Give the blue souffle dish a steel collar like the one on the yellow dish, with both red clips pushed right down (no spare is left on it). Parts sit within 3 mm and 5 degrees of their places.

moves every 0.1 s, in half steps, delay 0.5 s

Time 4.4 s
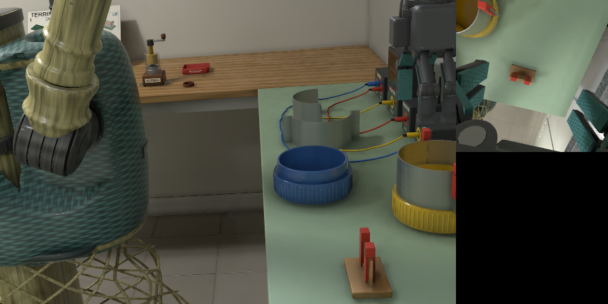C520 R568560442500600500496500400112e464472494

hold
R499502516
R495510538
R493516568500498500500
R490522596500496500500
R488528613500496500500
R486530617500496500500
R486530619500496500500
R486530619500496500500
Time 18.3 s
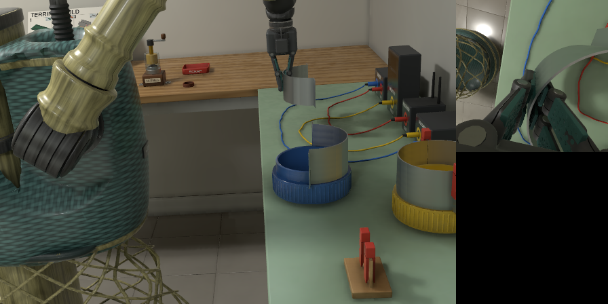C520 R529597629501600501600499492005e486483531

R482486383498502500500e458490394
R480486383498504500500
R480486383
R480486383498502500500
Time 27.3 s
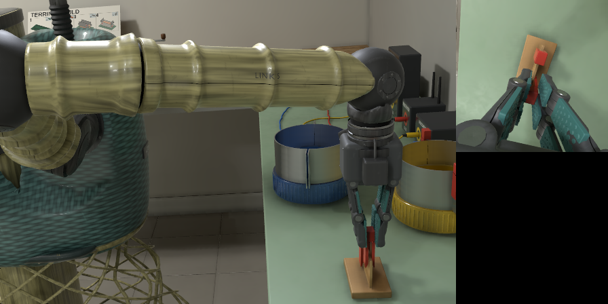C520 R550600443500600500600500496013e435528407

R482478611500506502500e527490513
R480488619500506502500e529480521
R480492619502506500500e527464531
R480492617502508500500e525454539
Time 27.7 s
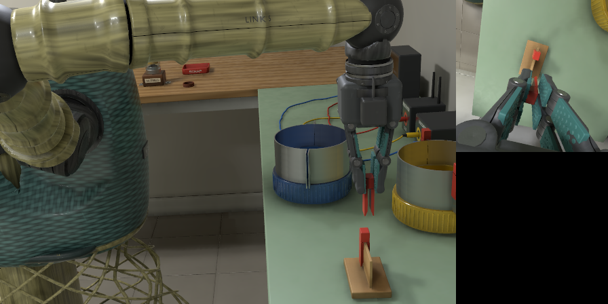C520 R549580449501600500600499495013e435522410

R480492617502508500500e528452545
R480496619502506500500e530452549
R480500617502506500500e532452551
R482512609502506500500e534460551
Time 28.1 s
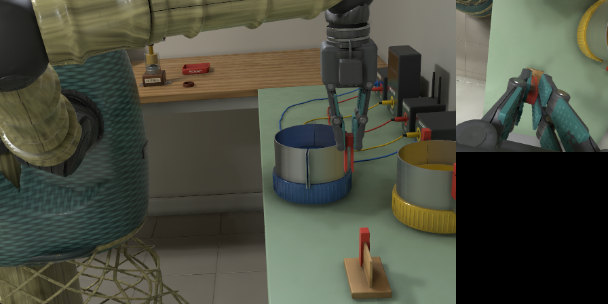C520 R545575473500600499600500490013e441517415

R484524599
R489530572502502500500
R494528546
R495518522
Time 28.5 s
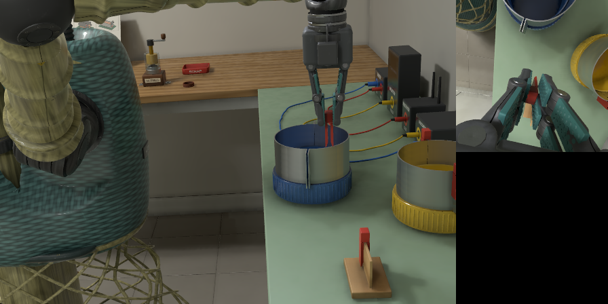C520 R541574499500600499599500485013e448505426

hold
hold
hold
R491506484502502500500
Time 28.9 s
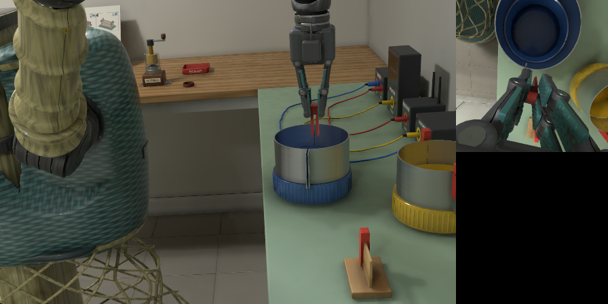C520 R538579518500600499598500482013e454499435

R483514471502504500500
R483518473502504500500
R489520486
R498518498502500500500e501514486
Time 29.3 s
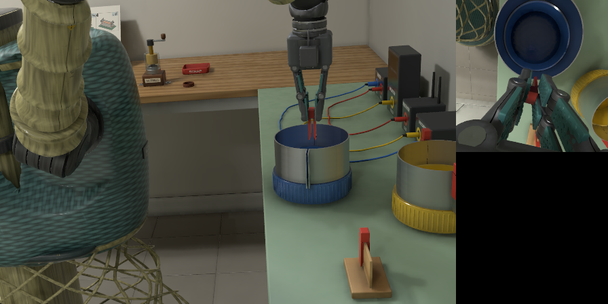C520 R538580519500600500598500482013e455499435

R498520500e508514490
R498528500e510512494
R500536502
R502538502
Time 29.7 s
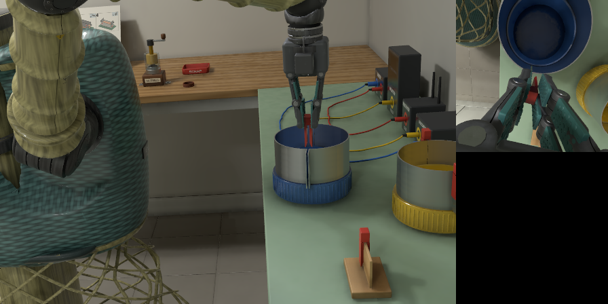C520 R535583514500600502598500480013e451503430

R500536500
R498528500
R498518500
hold
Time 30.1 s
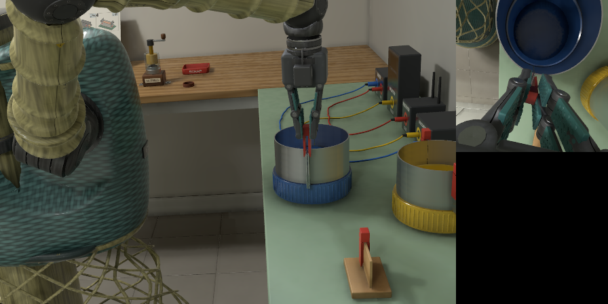C520 R535589514500600503598500480013e453505428

R500506502
hold
hold
R500500500
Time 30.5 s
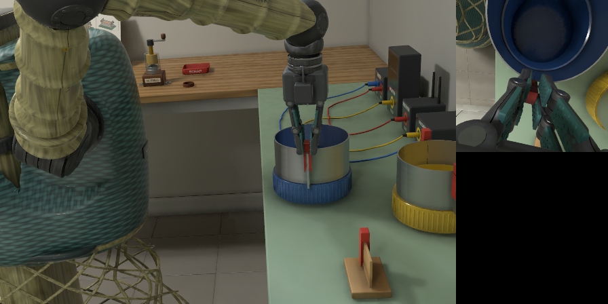C520 R535596514501600503598500480013e454506428

hold
hold
hold
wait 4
R500500500500500500513
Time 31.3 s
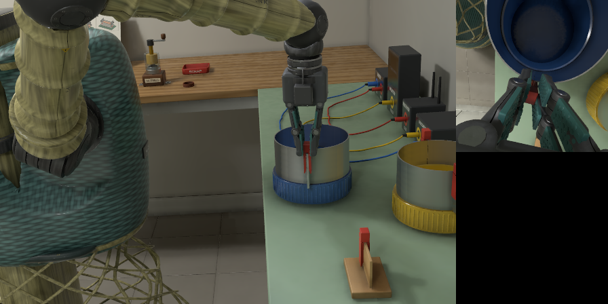C520 R535596514501600503598500480013e454506428

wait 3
R498496502500500500510
R500478502498500500500
R502460494498500500524
R509454466498496500500
R517464431498494502500e473524467
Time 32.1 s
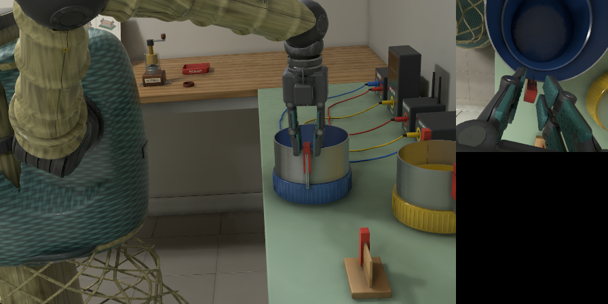C520 R535596513501600503598500480026e454506428

R526492403498492502500e474542453
R532518391498490500500e476552449
R532528387498490500500e478556451
R530528387498490500500e478556455
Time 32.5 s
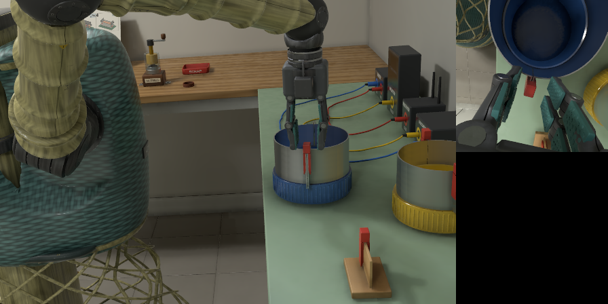C520 R535590512501600502598500480058e451505427

R530530387498490500500e480554459
R530534389498492500500e483552463
R528542397498494500500e487548468
R525544409498494498500e491544474
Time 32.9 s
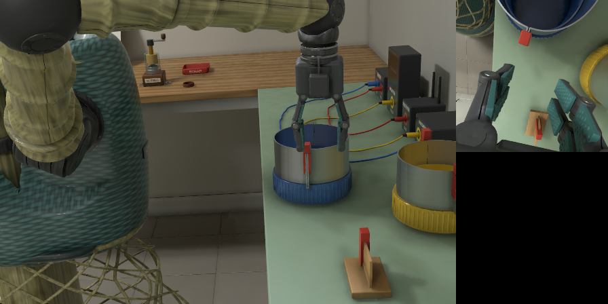C520 R541589490500600501599500487059e445516416

R518540435
R510532460
R505516484
R502504498498500500500
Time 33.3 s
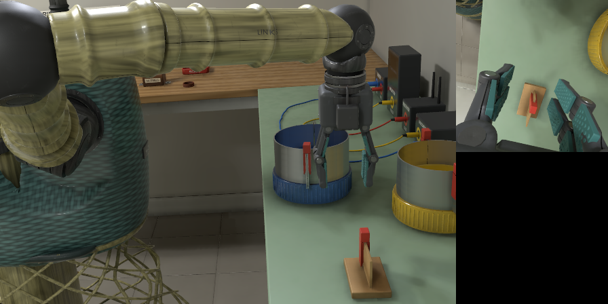C520 R547596465499600502600501494059e441528408

R500498502
hold
R498502502500500500474
R498514506
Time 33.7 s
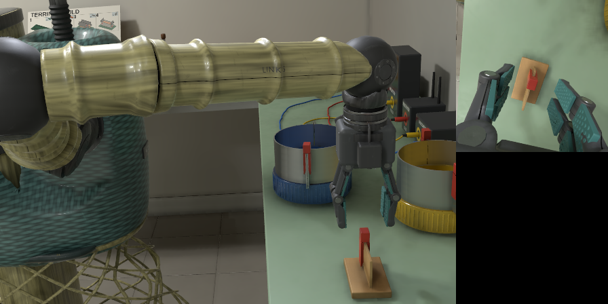C520 R550604452500600501600500496059e440534405

R498526510498502500500
R500530510
R500526504500500500466
R498516500
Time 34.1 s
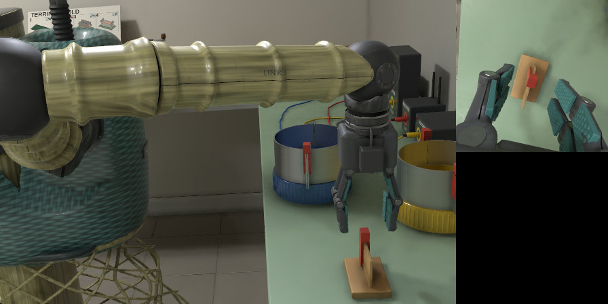C520 R550604452500600501600500496059e440533405

hold
hold
R500498502
R500478502e498500500
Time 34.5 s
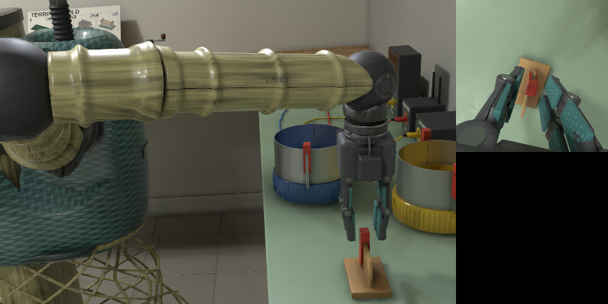C520 R550610454500600500600500495022e442534405

R500454500e494492502
R500428500e490480506
R500410504e490472510
R498398510e493464516
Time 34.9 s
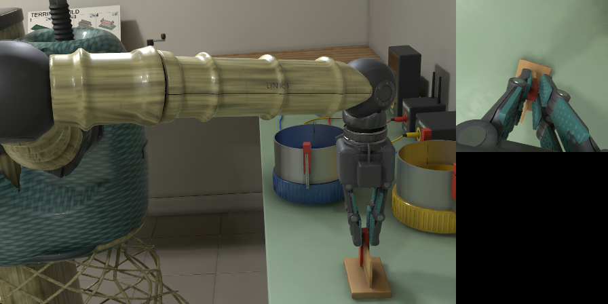C520 R550611454500600500600500495013e442534405

R499398520e497456522
R498414552498502500500e509450532
R497436584498504500500e519446539
R496462608500504500500e528446543
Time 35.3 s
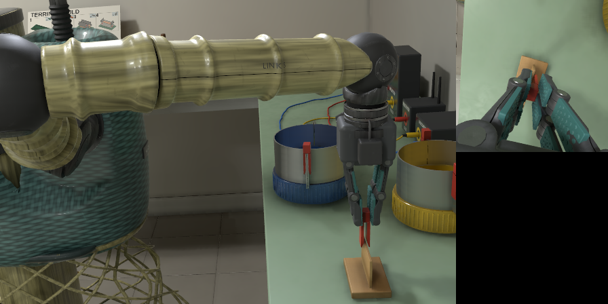C520 R550596454500600501600500495013e439531406

R494482618502506500500e534448547
R495494622502506500500e538450551
R497496622502506500500e540452555
R495494624502504500500e542454558
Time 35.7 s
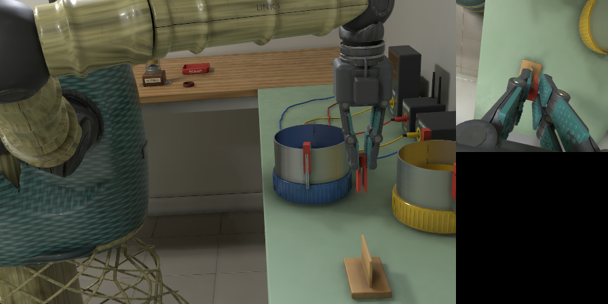C520 R550578464500600499600500494013e441520413

R495494624502504500500e542454562
R495496624502506500500e543456566
R495496624502506500500e543458570
R495496622502506500500e543460574
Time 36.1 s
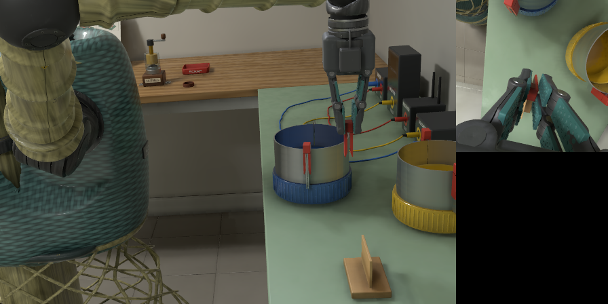C520 R549575494500600499599500489013e449508425

R495496622502506500500e541460579
R497496624e541464583
R497500622502504500500e541470585
R496514616502506498500e541476581
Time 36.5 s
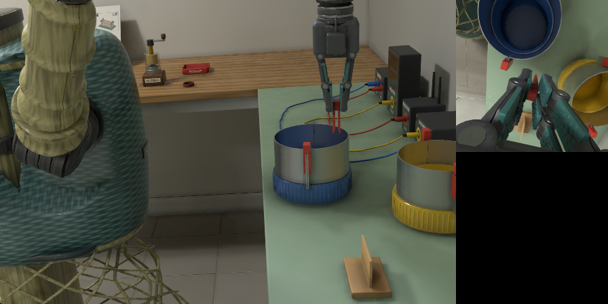C520 R548574518500600499599500486013e459497440

R496526604e541484575
R497530576502502500500
R498528548
R499518522
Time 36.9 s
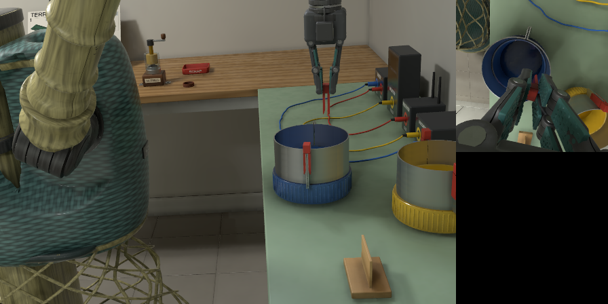C520 R548574548500600499598500481013e469489459

hold
hold
hold
hold
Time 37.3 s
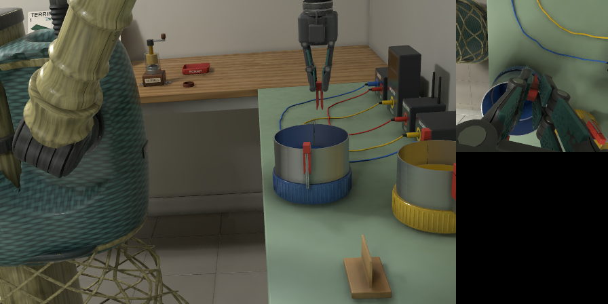C520 R547579563500600499598500480013e476486472

R489504482500498500500
R481508469
R483512471
R491514482
